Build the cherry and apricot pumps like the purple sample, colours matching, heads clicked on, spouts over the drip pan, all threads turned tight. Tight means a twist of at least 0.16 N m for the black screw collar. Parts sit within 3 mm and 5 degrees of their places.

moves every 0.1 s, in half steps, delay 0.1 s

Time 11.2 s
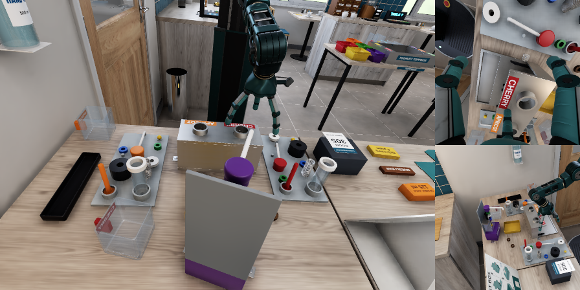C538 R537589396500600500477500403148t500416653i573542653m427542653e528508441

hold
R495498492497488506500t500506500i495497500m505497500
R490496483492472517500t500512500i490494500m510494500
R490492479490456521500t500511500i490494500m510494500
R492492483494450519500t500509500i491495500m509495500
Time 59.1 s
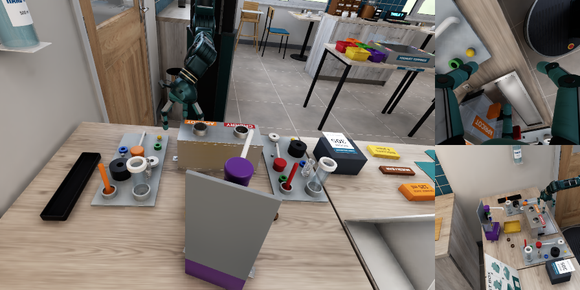C538 R479610415500600494586503551114t500435652i557533653m443533653e491546493

R432452522506534499500i490494500m510494500
R428448520506536499500t500506500i496498500m504498500
R430452520508534499500t500497501
R443460514506530499500t500497501i494497500m506497500
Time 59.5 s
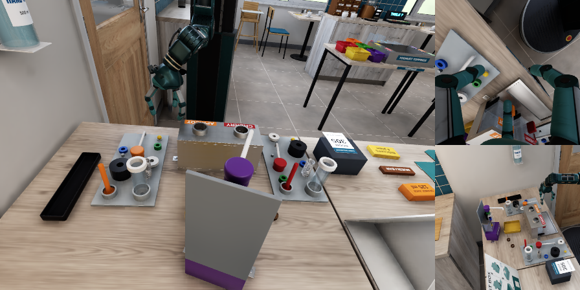C538 R465600419500600497596501529092t500446652i547527653m453527653e490546492

R459472511504522502500t500497500i498499500m502499500
R479484506502512502500t500504500
hold
Rt500500499i500500499
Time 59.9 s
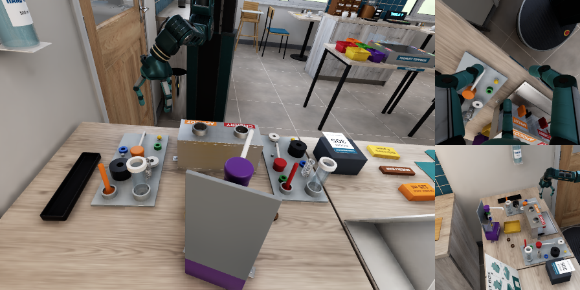C538 R458595421500600500599500516089t500444653i545526653m455526653e489546488

Rt500504499i493496499m507496499
Rt500502500i501500500m499500500 B501500500
B507500498
B520500494
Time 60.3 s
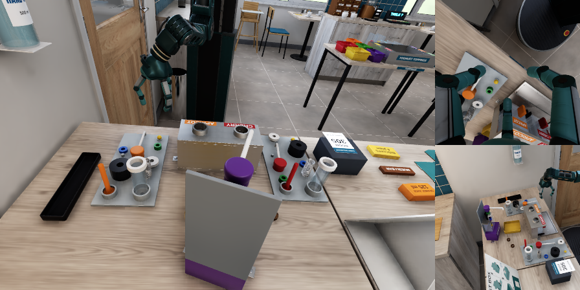C538 R458595421500600500599500516084t500448652i543525652m457525652e489546488

B534500489
B547499485
B556499482
B563499482
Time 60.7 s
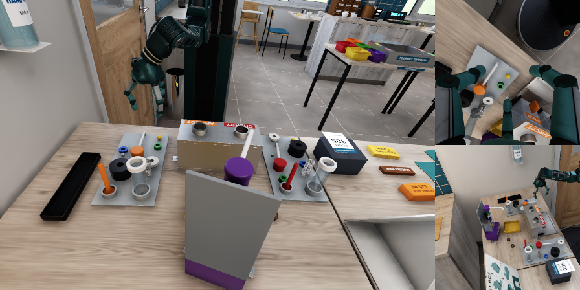C538 R452595408500600499599500513088t500448653i545526652m455526653e486546476

B564499482
B562499482
B556499484
B548499487
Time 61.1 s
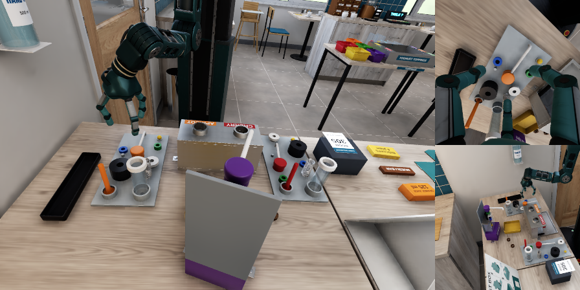C538 R440595381500600500600500507088t500448653i545526652m455526653e476546446

B537499490
B522500494
hold
hold
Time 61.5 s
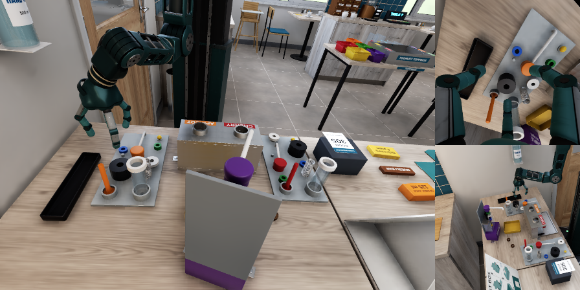C538 R434595371500600500600500505088t500448653i545526652m455526653e473546436

hold
hold
hold
hold
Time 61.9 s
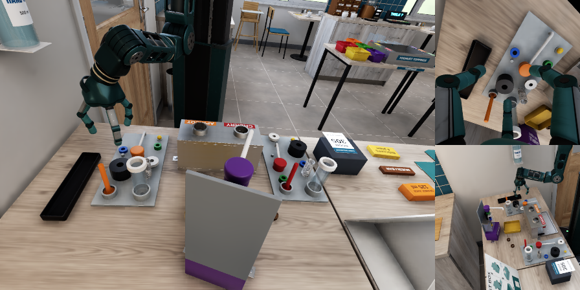C538 R435595374500600500600500505088t500448653i545526652m455526653e473546436

hold
hold
hold
hold
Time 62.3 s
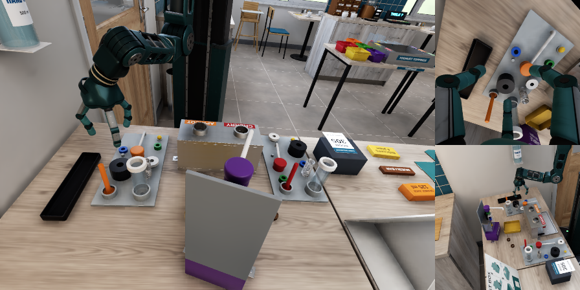C538 R435595373500600500600500505088t500448653i545526652m455526653e473546436

R486510481
R471522459500502500500
R457534438
R448540427500502500500
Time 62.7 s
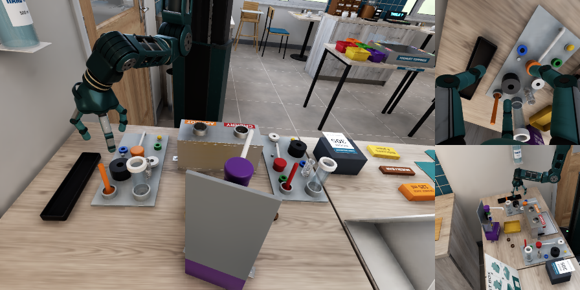C538 R431598368500600500600500505088t500448653i545526652m455526653e471546432

R443542422500502500500
R446540426500502500500
R455532439
R467524457498502500500
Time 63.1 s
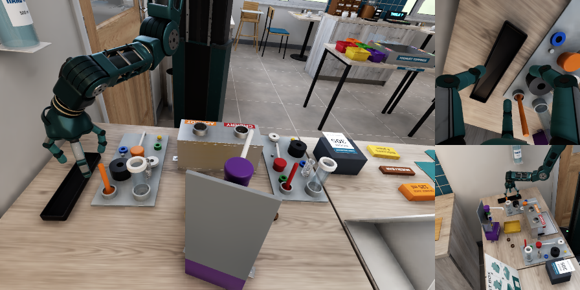C538 R420607352501600501600499503088t500448653i545526652m455526653e464540415

R483512478
hold
hold
hold
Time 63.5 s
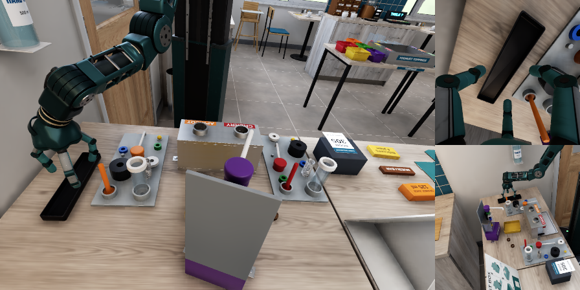C538 R417609348501600500600499503088t500448653i545526652m455526653e460537408

R502518500500500502500
R500534498
R500540498
R500536498
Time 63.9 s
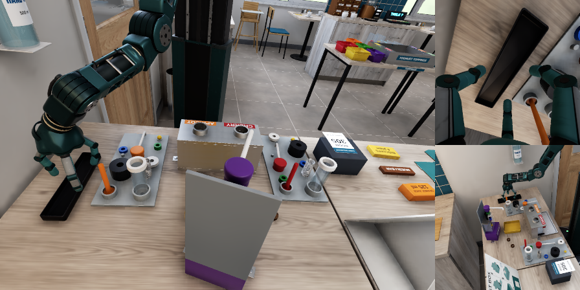C538 R417613348500600500600500503088t500448653i545526652m455526653e460536407

R500532500
R500526500
R500516500
hold
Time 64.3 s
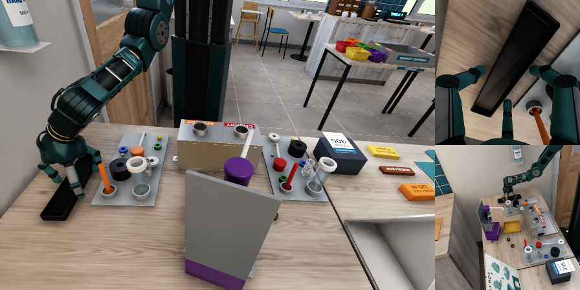C538 R417619348500600500600500503088t500448653i545526652m455526653e458534404

hold
hold
Rt500505500i496497500m504498500
hold
Rt500505500m504498500
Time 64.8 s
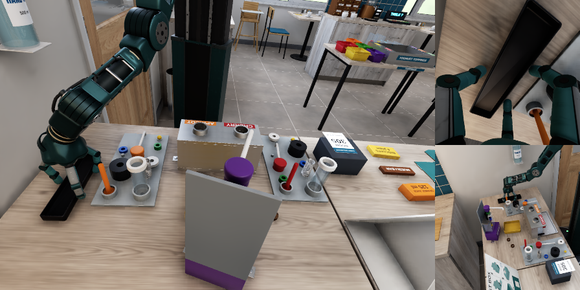C538 R417620348500600500600500503084t500450653i544525652m456525653e458534403

Rt500505500i496498500m504497500
Rt500505500i496498500m504497500
Rt500505500i496498500m504497500
Rt500500499i499500500m505497500
hold
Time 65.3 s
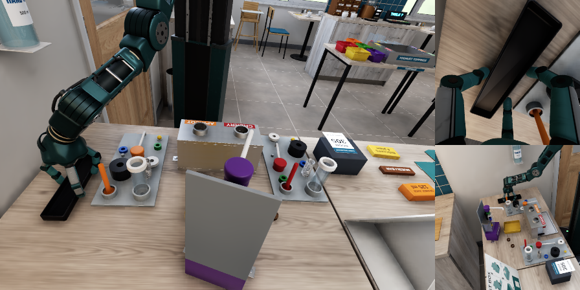C538 R417620348500600500600500503075t500455653i540523652m460523653e458534404

Rt500502500i499499500m501499500
Rt500510499i491495499m506496498
Rt500516497i484491496m514492496
Rt500519496i480488494m519488494
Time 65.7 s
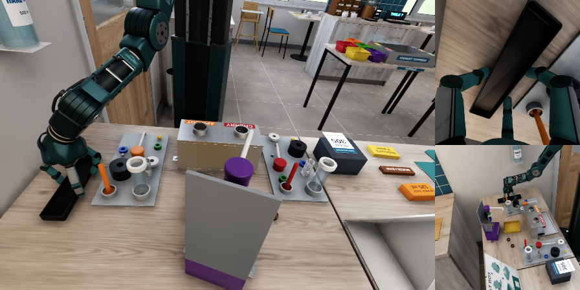C538 R417620348500600500600500503071t500455653i538522652m463521652e458534404

R500486500i483490495
R500462500i487492496m515490495
R502434500i485491496m516491495
R504410500
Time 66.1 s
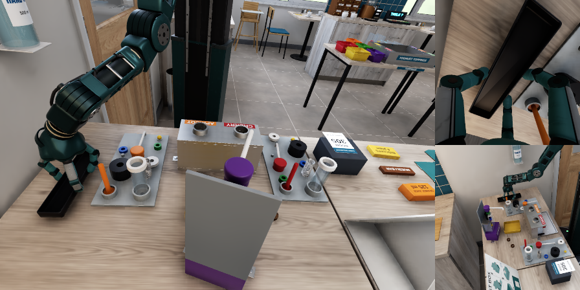C538 R417615348500600500600500503065t500454653i533519651m467519651e459535405

R515398504500496500500
R529398509502494500500
R550406513502490500500
R566416517500486500500
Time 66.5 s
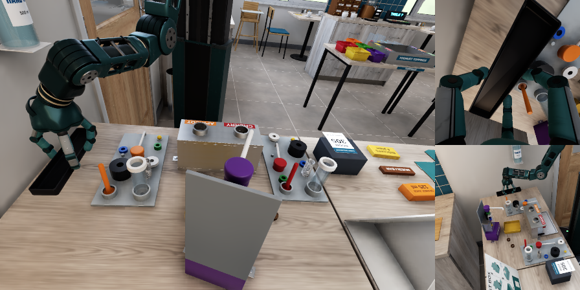C538 R421594349499600500600501505064t500454653i532519651m468519651e462539411

R583430521500478498500
R591444524502470498500
R597456525502460500500
R602464527502450500500
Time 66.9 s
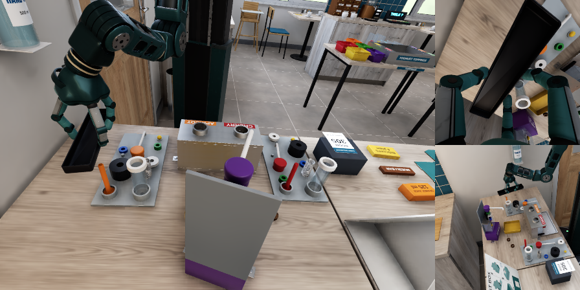C538 R438581354499600500597501523064t500454653i532519651m468518651e469542418

R604472527500442498500
R604480529500436498500
R604486529500434500500
R600490527502432500500i487492496m513491496
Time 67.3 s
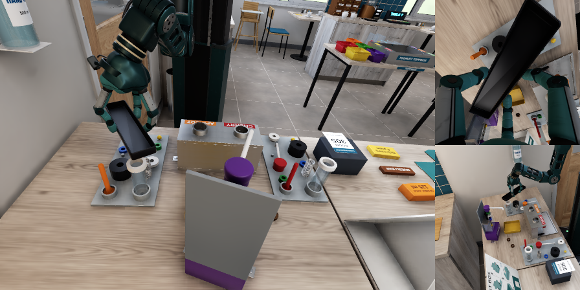C538 R459575359499600500580501561064t500454653i532519651m468518651e475545429

R597494524502432498500
R595498524502432498500
R593500524500432498500
R591502524500432498500
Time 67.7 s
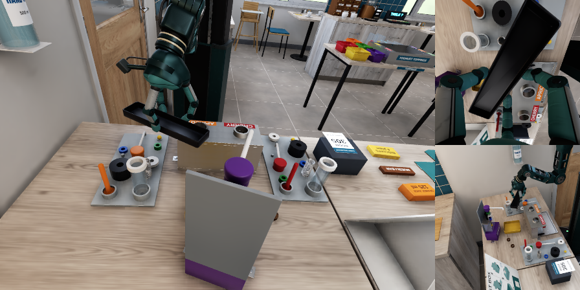C538 R479574365499600500542500591064t500454653i532519651m468518651e477546437

R583504521500440498500i487491496m513491496
R568504517500450498500i487491496m513491496
R545504511500466498500i488491496m513491496
R521502504500482498500i488491496m513491496
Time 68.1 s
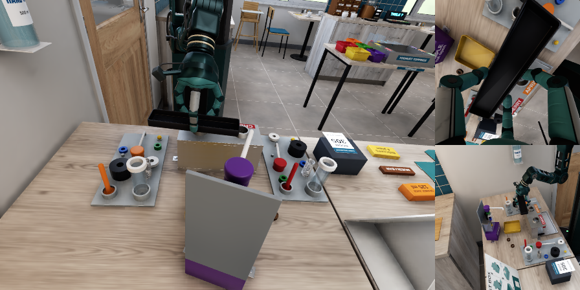C538 R495575369499600500503500600064t500454653i532519651m468518651e476546442

Ri488491496m513491496
Ri488491496m513491496
Ri488491496m513491496
Ri488491496m513490496 B497500500
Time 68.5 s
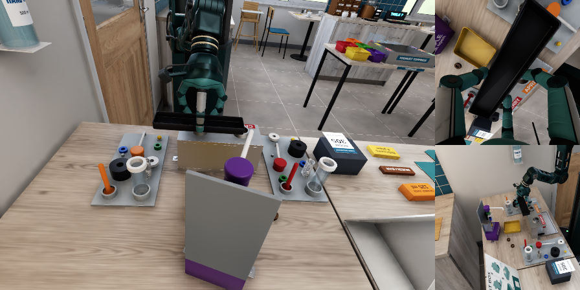C538 R496575369500600500498500600064t500454653i532519651m468518651e476546442

Ri488490496m513490496 B487500500
Ri488490496m513490496 B472500500
Ri488490495m513490495 B457500501
Ri488490495m512490495 B446500502
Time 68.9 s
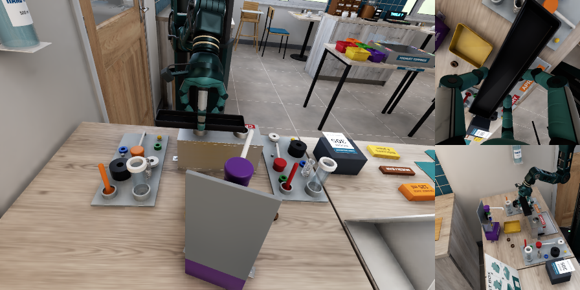C538 R498575374500600501499499600064t500454653i532519651m468518651e478546447

Ri488490496m512490496 B439500502
Ri489490496m512490496 B437500502
Ri489490496m512490496 B439500502
Ri489490496m512490496 B445499501
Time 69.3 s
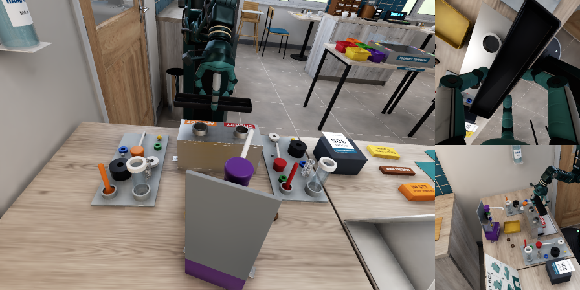C538 R506575400500600500499500600063t500454653i532518651m468518651e485546470

Ri489490496m512490496 B454500501
Ri489490496m512490496 B467500499
Ri489490496m512490496 B481500499
Ri489490496m512490496
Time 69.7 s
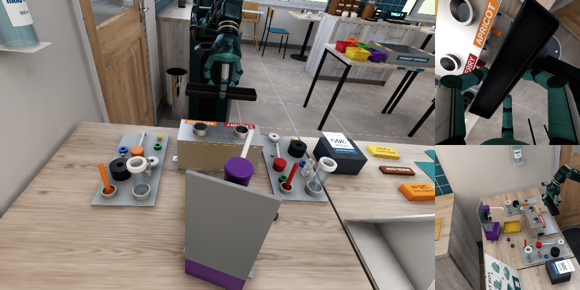C538 R511574418500600499498501600063t500454653i532518651m468518651e491546489

Ri489490496m512489496
Ri489490496m511489496
Ri489489496m511489495
Ri489489496m511489495
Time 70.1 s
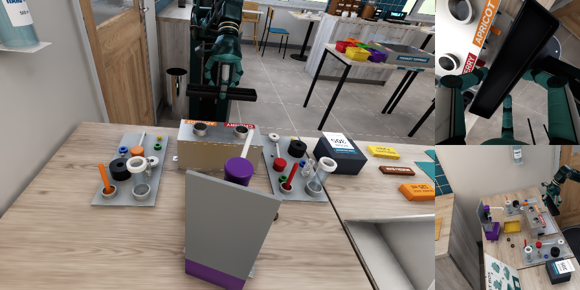C538 R511575416500600500498500600063t500454653i532518651m468518651e491546491

Ri489489496m511489495
Ri489489496m511489496
Ri490489496m511489496
Ri490489496m511489496
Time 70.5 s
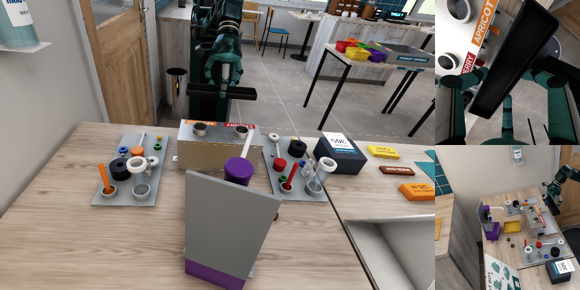C538 R511575417500600500498500600063t500454653i532518651m468518651e491546491

Ri490489496m511489496
R496500502500502500500i490489496m511489496
R477506507500508500500i490489496m511489496
R451516509500518500500i490489496m511489496
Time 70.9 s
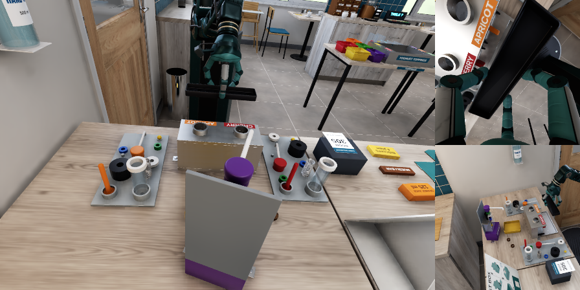C538 R511575417500600500499500600063t500454653i532518651m468518651e491546491

R425528512500528500500i490489496m510489496
R409540514500534500500i487492496m514492496
R405554514500534500500
R417566513500532502500
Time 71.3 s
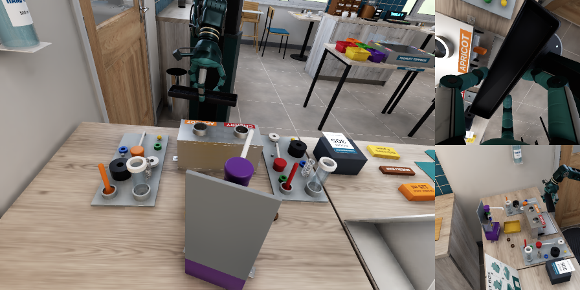C538 R495582420501600500520500598063t500454653i532518651m468518651e490546497

R453582507500520502500
R492594501498504502500
R537590492498486502500
R573574486498472500500
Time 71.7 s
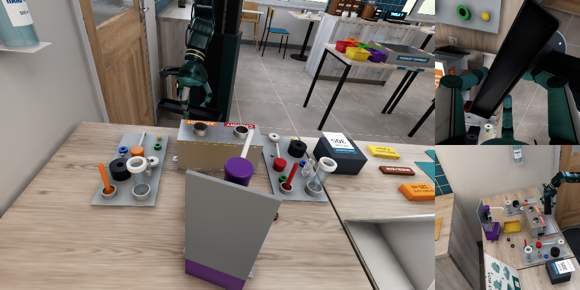C538 R487599421500600500529500596063t500454653i532518651m468518651e490546503

R593556482498464500500
R595544484500464500500
R581530487500470500500
R561518489500478498500
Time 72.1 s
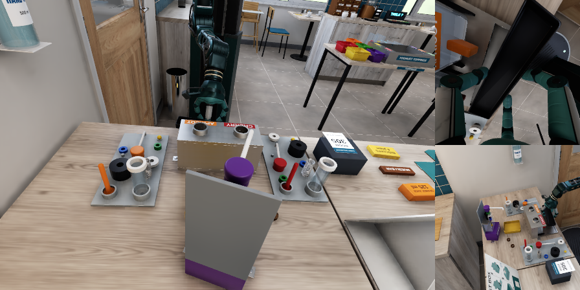C538 R505611418499600500506500600063t500454653i532518651m468518651e489546499

R534508494
R512502499500496498500
hold
hold
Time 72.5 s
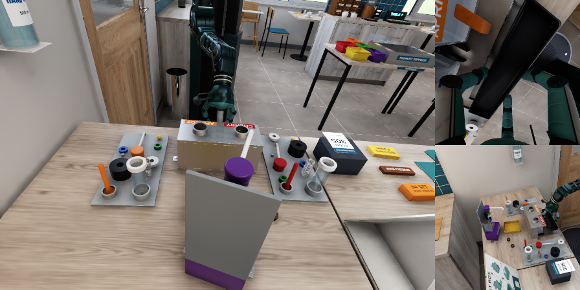C538 R511612417500600500499500600063t500454653i532518651m468518651e489546496

R498502496490500501500
R497504492482500502500
R497506494476500501500
R497506494476500501500
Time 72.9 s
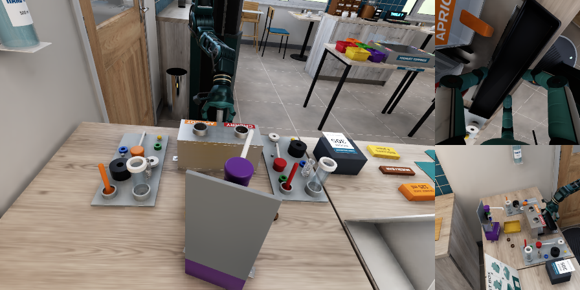C538 R511613415499600492499508600063t500454653i532518651m468518651e488546498

R495508494476500503500
R497508492478500502500
R500512496486500502500
R502514500
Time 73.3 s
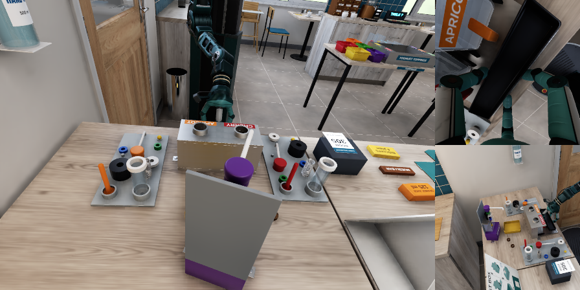C538 R510615414498597476498524597063t500454653i532518651m468518651e486546503

R508512501498500498500
R512506501
R508504501500500496500
R500502504501500494500
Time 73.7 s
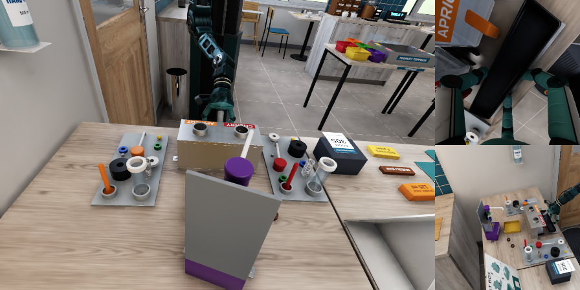C538 R512617414499597475499525597063t500454653i532518651m468518651e486546503

R497502506504498496500
R497500508506498497500
R498502502514500500500
R498504496524502501500
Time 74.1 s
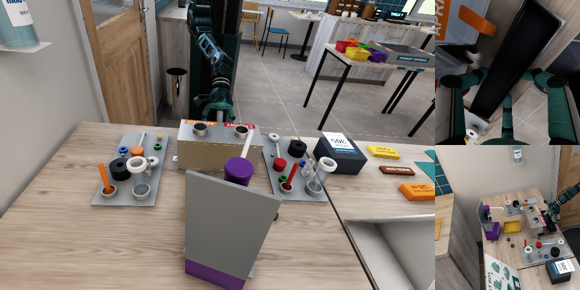C538 R512617415502597478498522597063t500453653i531518651m469518651e486546503

R499504492528500501500
R499504492528500499500
R501500494518500500500
hold
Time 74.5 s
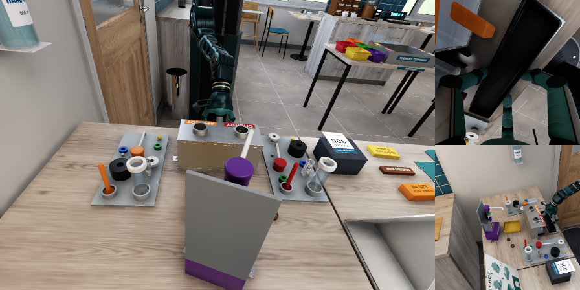C538 R511618414501600497499503600062t500453653i531518651m469518651e489546496

R500500500
hold
Rt500520495
R500500500t500514497i494497498m506496498
